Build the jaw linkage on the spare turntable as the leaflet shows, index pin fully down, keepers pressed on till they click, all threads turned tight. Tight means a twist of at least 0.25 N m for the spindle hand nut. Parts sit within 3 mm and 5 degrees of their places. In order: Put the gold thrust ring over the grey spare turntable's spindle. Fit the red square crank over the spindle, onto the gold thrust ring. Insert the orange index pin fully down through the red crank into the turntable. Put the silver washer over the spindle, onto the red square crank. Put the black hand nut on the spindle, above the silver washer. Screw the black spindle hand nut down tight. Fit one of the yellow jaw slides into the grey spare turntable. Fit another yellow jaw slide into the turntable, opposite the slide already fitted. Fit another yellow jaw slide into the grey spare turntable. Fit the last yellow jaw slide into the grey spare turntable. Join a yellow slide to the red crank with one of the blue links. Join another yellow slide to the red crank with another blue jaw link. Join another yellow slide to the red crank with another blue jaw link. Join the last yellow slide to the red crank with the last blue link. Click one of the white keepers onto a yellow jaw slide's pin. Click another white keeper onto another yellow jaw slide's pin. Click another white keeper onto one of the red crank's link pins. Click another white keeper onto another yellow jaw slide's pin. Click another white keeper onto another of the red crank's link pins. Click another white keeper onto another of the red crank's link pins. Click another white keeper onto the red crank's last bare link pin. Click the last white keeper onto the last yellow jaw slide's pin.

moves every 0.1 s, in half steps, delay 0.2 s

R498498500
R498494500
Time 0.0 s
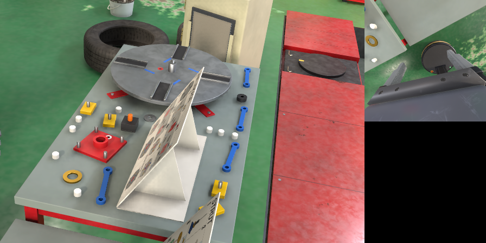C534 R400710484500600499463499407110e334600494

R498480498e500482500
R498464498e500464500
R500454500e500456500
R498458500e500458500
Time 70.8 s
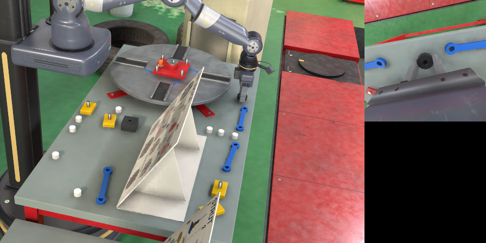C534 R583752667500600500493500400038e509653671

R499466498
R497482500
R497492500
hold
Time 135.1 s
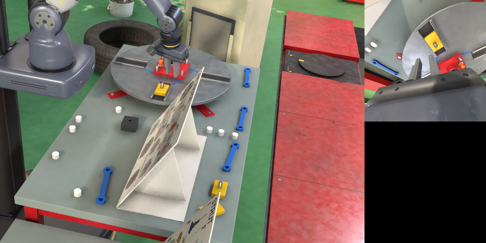C534 R513723645511597520414499551021e460596635

B546500500
B554500500
B557500500
B557500501
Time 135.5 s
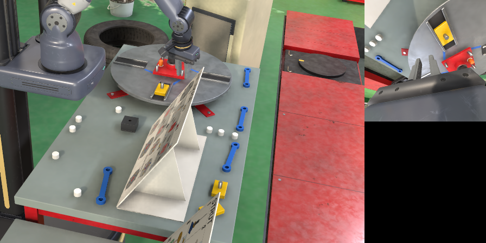C534 R529723643511597520414499551021e478596632

B549500501
B538500500
B525500500
hold
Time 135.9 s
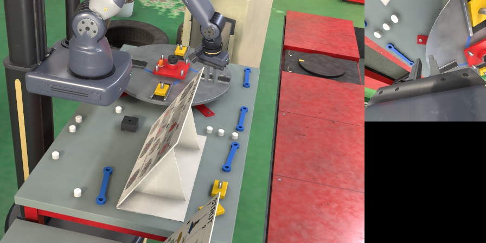C534 R552723639510597520414498551021e499596628

hold
hold
hold
R500498497
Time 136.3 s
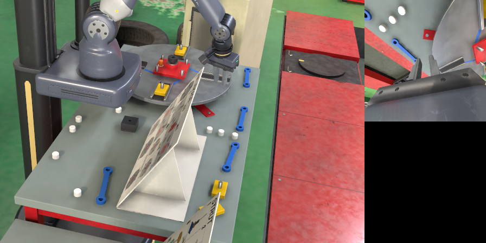C534 R555722638511597520414499551021e502596627

R498488488
R499478477500502500500
R500462453498506501500
R502446431494512502500
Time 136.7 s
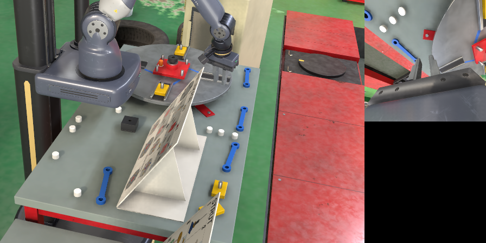C534 R555721637511597520414499551021e500595626

R502440411493518504500
R502442395492522506500
R502456387491526508500
R503468381491528508500
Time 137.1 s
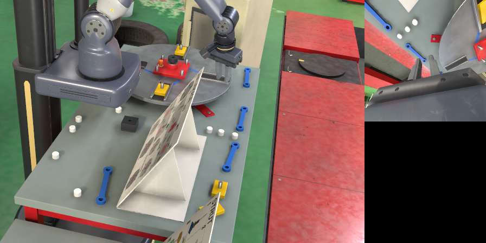C534 R556710621510598515420499560021e492591621

R502484377489528509500
R501498375489528509500
R501512375490528510500
R500522378492526509500
